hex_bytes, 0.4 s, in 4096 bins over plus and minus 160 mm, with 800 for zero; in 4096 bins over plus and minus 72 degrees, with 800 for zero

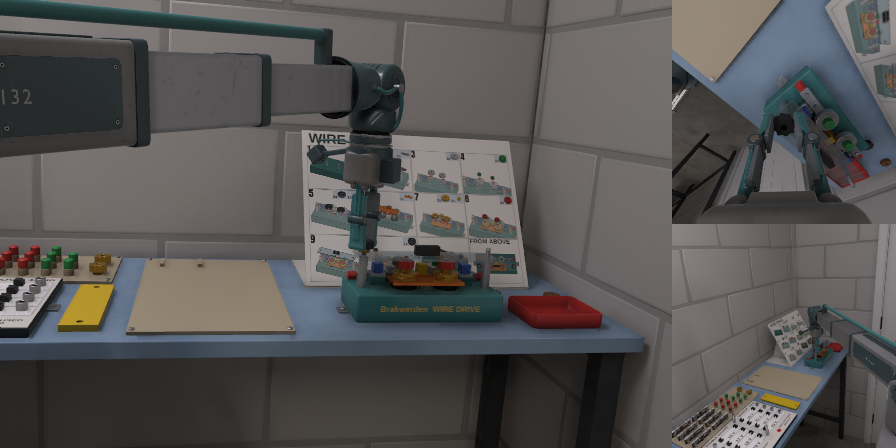R 56 215 1034, 0 100 0, 48 0 88, 25. Base. Camera 331, 1 19 98, 100 -6 0

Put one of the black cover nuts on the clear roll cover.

7EA8168027FF7FED2CD60800800800
